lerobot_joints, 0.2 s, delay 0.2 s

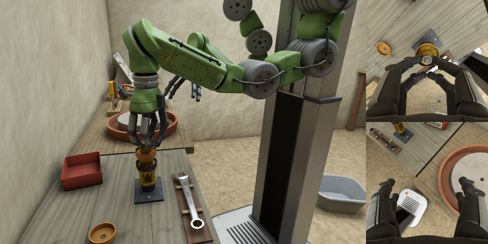R joints 31 -35 22 144 156 147 170, 328 -192 185, 46 35 -82, 50 -86 -9, 126, tips 18 -74 147, 18 74 147, -18 74 147, -18 -74 147. L joints -7 5 56 55 114 155 158, 548 138 160, 0 0 -100, -80 -61 0, 18, tips 18 17 147, 18 -17 147, -18 -8 143, -18 8 143. Torso joints 742. Base. Camera 670 680 425, -35 -87 -36, -93 37 -1
{"right_j1.pos": 31.5, "right_j2.pos": -35.0, "right_j3.pos": 22.1, "right_j4.pos": 143.8, "right_j5.pos": 155.7, "right_j6.pos": 147.1, "right_j7.pos": 169.8, "right_grip.pos": 100, "right_thumb_x.pos": 18.4, "right_thumb_y.pos": -73.8, "right_thumb_z.pos": 146.7, "right_index_x.pos": 18.4, "right_index_y.pos": 73.7, "right_index_z.pos": 146.7, "right_middle_x.pos": -18.4, "right_middle_y.pos": 73.7, "right_middle_z.pos": 146.7, "right_ring_x.pos": -18.4, "right_ring_y.pos": -73.6, "right_ring_z.pos": 146.7, "left_j1.pos": -7.1, "left_j2.pos": 5.2, "left_j3.pos": 56.1, "left_j4.pos": 54.6, "left_j5.pos": 113.7, "left_j6.pos": 155.5, "left_j7.pos": 158.0, "left_grip.pos": 14, "left_thumb_x.pos": 17.9, "left_thumb_y.pos": 16.7, "left_thumb_z.pos": 146.6, "left_index_x.pos": 18.4, "left_index_y.pos": -17.2, "left_index_z.pos": 146.7, "left_middle_x.pos": -18.4, "left_middle_y.pos": -7.9, "left_middle_z.pos": 143.0, "left_ring_x.pos": -18.4, "left_ring_y.pos": 7.9, "left_ring_z.pos": 143.0, "t1.pos": 742.2, "forward.pos": 0.0, "left.pos": 0.0, "turn_left.pos": 0.0}

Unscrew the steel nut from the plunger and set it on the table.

{"right_j1.pos": 31.5, "right_j2.pos": -35.0, "right_j3.pos": 22.1, "right_j4.pos": 143.9, "right_j5.pos": 155.7, "right_j6.pos": 147.1, "right_j7.pos": 169.7, "right_grip.pos": 100, "right_thumb_x.pos": 18.4, "right_thumb_y.pos": -73.8, "right_thumb_z.pos": 146.7, "right_index_x.pos": 18.4, "right_index_y.pos": 73.6, "right_index_z.pos": 146.7, "right_middle_x.pos": -18.4, "right_middle_y.pos": 73.6, "right_middle_z.pos": 146.7, "right_ring_x.pos": -18.4, "right_ring_y.pos": -73.6, "right_ring_z.pos": 146.7, "left_j1.pos": -7.1, "left_j2.pos": 5.1, "left_j3.pos": 56.2, "left_j4.pos": 54.3, "left_j5.pos": 113.6, "left_j6.pos": 155.5, "left_j7.pos": 157.8, "left_grip.pos": 24, "left_thumb_x.pos": 17.9, "left_thumb_y.pos": 23.7, "left_thumb_z.pos": 146.5, "left_index_x.pos": 18.4, "left_index_y.pos": -21.4, "left_index_z.pos": 146.7, "left_middle_x.pos": -18.4, "left_middle_y.pos": -19.7, "left_middle_z.pos": 146.2, "left_ring_x.pos": -18.4, "left_ring_y.pos": 19.6, "left_ring_z.pos": 146.2, "t1.pos": 742.1, "forward.pos": 0.0, "left.pos": 0.1, "turn_left.pos": 0.0}
